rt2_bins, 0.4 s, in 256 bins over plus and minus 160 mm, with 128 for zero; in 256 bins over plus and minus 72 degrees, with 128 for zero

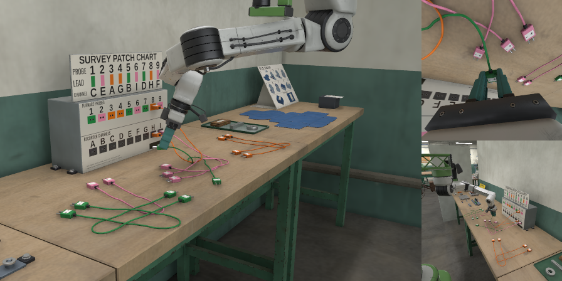R 812 109 97, 30 23 -93, -60 80 1, 24. Base. Camera -16 1195 449, 50 -83 -24, -86 -52 2

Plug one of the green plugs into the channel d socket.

0 193 119 121 127 128 72 255 128 128 128
